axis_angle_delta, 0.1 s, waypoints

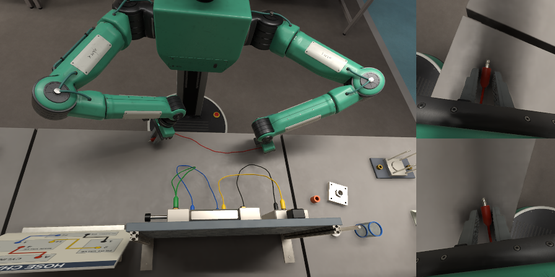R 384 -170 15, 18 -40 -90, -91 -42 0, 22. L 408 328 15, -9 41 -91, 98 21 0, 23. Base. Camera 828 -72 939, -44 13 -89, 3 99 13

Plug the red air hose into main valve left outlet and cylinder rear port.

right position: -0.1 -0.1 -0.1; rotation: -0.12 -0.06 0.99 0.6; gripper: 0.0
left position: 0.0 0.0 -0.2; rotation: -0.44 0.90 -0.03 0.2; gripper: 0.0
base: 0.0 0.0 0.0
